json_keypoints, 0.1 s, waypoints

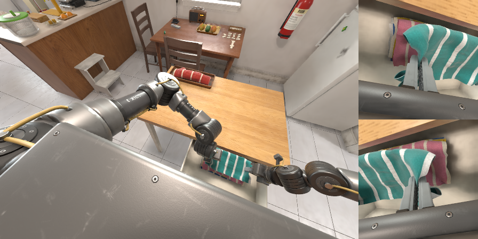R 351 -264 858, 20 30 -93, 3 -95 -30, 4. L 351 -74 859, 20 -30 -93, -3 -95 30, 4. Base. Camera 115 25 1521, 50 20 -84, 37 -93 0
{"right": {"points": [327.1, -300.4, 969.8, 351.0, -252.6, 861.7, 351.8, -275.7, 854.4]}, "left": {"points": [326.8, -37.6, 970.4, 351.0, -85.6, 862.4, 351.6, -62.3, 855.0]}, "base": [0.0, 0.0, 0.000]}

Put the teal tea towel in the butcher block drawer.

{"right": {"points": [330.8, -304.8, 935.1, 352.9, -256.8, 826.7, 353.7, -278.8, 819.6]}, "left": {"points": [331.9, -40.1, 935.5, 352.6, -86.7, 826.4, 353.2, -67.7, 820.2]}, "base": [-0.1, 0.0, 0.000]}
